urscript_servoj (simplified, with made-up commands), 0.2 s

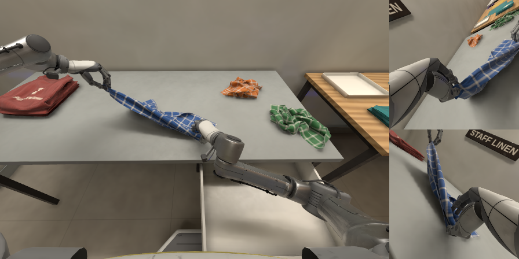R joints 27 33 -59 121 -11 -59 57, 569 -15 828, 41 21 -89, 78 42 46, 39, tips 14 24 134, 25 79 135, 7 79 135, -12 79 132. L joints 63 78 -58 86 121 -46 -37, 722 408 994, 17 -18 -97, -66 71 -25, 0, tips 18 -44 133, 25 -60 135, 6 -59 135, -11 -55 131. Torso joints 671. Base. Head 0 49. Camera 133 2 1367, 66 0 -75, 0 -100 0
right: servoj([0.4625, 0.5785, -1.0337, 2.1202, -0.1920, -1.0212, 0.9992])
right: rq_move(160)
right: set_thumb([0.014, 0.024, 0.134])
right: set_index([0.025, 0.079, 0.135])
right: set_middle([0.007, 0.079, 0.135])
right: set_ring([-0.012, 0.079, 0.132])
left: servoj([1.1046, 1.3661, -1.0084, 1.4936, 2.1035, -0.8069, -0.6408])
left: rq_move(255)
left: set_thumb([0.018, -0.044, 0.133])
left: set_index([0.025, -0.060, 0.135])
left: set_middle([0.006, -0.059, 0.135])
left: set_ring([-0.011, -0.055, 0.131])
set_torso([0.671])
set_base([0.000, 0.000, 0.0000])
set_head([-0.0014, 0.8489])

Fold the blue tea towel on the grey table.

right: rq_move(146)
right: set_thumb([0.013, 0.018, 0.135])
left: servoj([1.1125, 1.3853, -1.0198, 1.4511, 2.1507, -0.8264, -0.6880])
left: set_thumb([0.019, -0.057, 0.128])
left: set_index([0.023, -0.051, 0.132])
left: set_middle([0.006, -0.054, 0.133])
set_torso([0.669])
set_head([-0.0002, 0.8489])
